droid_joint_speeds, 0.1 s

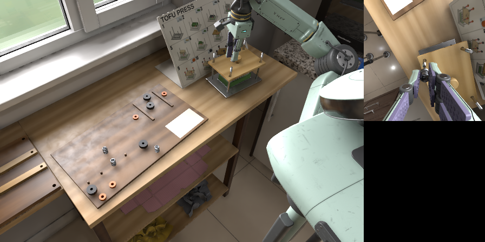R joints 57 115 -64 88 -63 115 -38, 684 -53 206, 0 0 -100, 99 -16 0, 14. Torso joints 586. Base. Camera -40 484 864, 59 -27 -76, -41 -91 1

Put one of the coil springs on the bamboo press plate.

[0.06, -0.09, -0.04, 0.19, -0.04, -0.10, 0.07, 0.92, 0.000, 0.000, 0.000, 0.00]
